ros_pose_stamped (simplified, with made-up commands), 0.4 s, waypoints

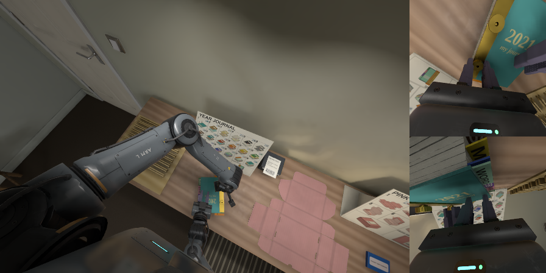R 225 35 79, 78 25 -58, -30 95 0, 24. L 306 -30 86, 0 0 -100, -61 79 0, 23. Base. Head 29 68. Camera 210 27 983, 33 18 -93, 48 -88 0
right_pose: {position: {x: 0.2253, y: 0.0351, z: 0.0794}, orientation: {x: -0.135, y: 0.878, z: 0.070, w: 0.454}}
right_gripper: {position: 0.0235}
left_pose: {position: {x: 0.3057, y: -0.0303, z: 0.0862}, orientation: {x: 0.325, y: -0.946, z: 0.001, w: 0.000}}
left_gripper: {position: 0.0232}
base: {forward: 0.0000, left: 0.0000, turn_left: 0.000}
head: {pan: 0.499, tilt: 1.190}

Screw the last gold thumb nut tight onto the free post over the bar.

right_pose: {position: {x: 0.2253, y: 0.0351, z: 0.0784}, orientation: {x: -0.135, y: 0.879, z: 0.072, w: 0.451}}
left_pose: {position: {x: 0.3056, y: -0.0303, z: 0.0855}, orientation: {x: 0.328, y: -0.945, z: 0.001, w: 0.000}}
left_gripper: {position: 0.0332}
base: {forward: -0.0001, left: -0.0004, turn_left: 0.000}
